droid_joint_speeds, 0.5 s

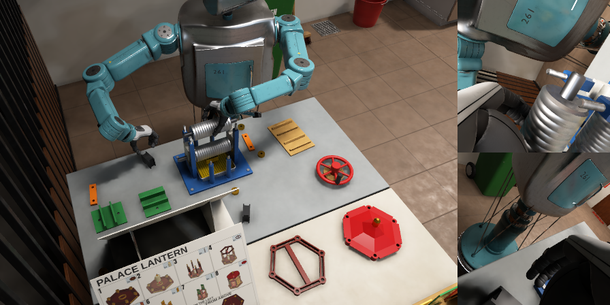R joints 75 64 -62 87 115 -104 -102, 428 -357 99, 0 -1 -100, -61 79 0, 42, tips 15 18 124, 21 75 125, 4 75 126. L joints 104 0 -81 59 130 -87 -109, 471 -102 221, 12 -39 -91, 96 29 0, 48, tips 15 -16 124, 21 -78 125, 4 -80 125. Torso joints 240. Base. Camera 1457 -159 1246, -64 8 -76, 12 99 0

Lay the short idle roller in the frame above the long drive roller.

[0.00, 0.00, 0.00, 0.00, 0.00, 0.00, 0.00, 0.56, 0.000, 0.000, 0.000, 0.000, 0.000, 0.000, 0.000, 0.000, 0.000, -0.16, 0.04, -0.10, 0.08, -0.07, 0.14, -0.09, 0.65, 0.000, 0.000, 0.000, 0.000, 0.000, 0.000, 0.000, 0.000, 0.000, -0.001, 0.000, 0.000, 0.000]
